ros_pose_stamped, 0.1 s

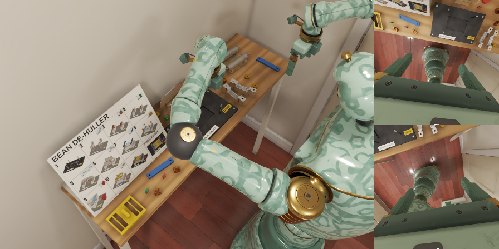R 328 -247 355, 0 0 -100, 0 -100 0, 110. L 467 90 357, 0 0 -100, 0 -100 0, 110. Base. Camera 16 668 1286, 38 -40 -83, -73 -69 0
right_pose: {position: {x: 0.3279, y: -0.2472, z: 0.3546}, orientation: {x: 1.000, y: 0.000, z: 0.001, w: 0.000}}
right_gripper: {position: 0.1100}
left_pose: {position: {x: 0.4665, y: 0.0903, z: 0.3565}, orientation: {x: 1.000, y: 0.001, z: 0.000, w: 0.000}}
left_gripper: {position: 0.1100}
base: {forward: 0.0000, left: 0.0000, turn_left: 0.000}

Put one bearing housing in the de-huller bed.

right_pose: {position: {x: 0.3279, y: -0.2470, z: 0.3547}, orientation: {x: 1.000, y: 0.000, z: 0.001, w: 0.001}}
left_pose: {position: {x: 0.4665, y: 0.0904, z: 0.3566}, orientation: {x: 1.000, y: 0.001, z: 0.001, w: 0.000}}
base: {forward: 0.0228, left: -0.0045, turn_left: 0.006}
